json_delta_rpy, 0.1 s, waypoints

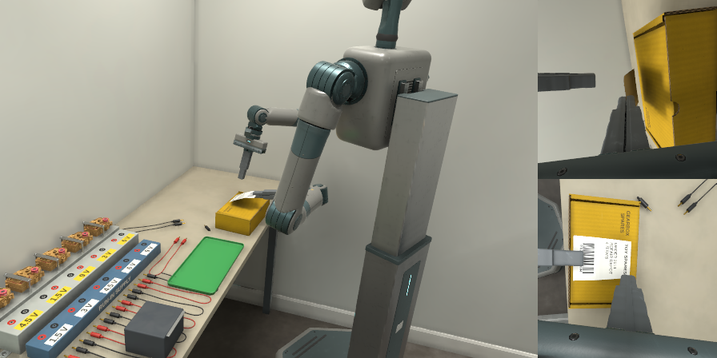R 554 105 177, 6 23 -97, 94 32 13, 0. L 466 102 125, 89 41 -20, -19 -8 -98, 0. Base. Camera -668 1284 860, 62 -69 -38, -72 -69 7

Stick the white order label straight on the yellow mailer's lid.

{"right": {"position": {"x": -5.1, "y": 19.1, "z": -35.0}, "rotation": {"roll": -0.7, "pitch": 3.5, "yaw": 3.5}}, "left": {"position": {"x": -1.8, "y": -0.9, "z": -19.9}, "rotation": {"roll": -0.1, "pitch": 0.0, "yaw": -0.1}}, "base": {"forward": 0.1, "left": -0.1, "turn_left": 0.0}}
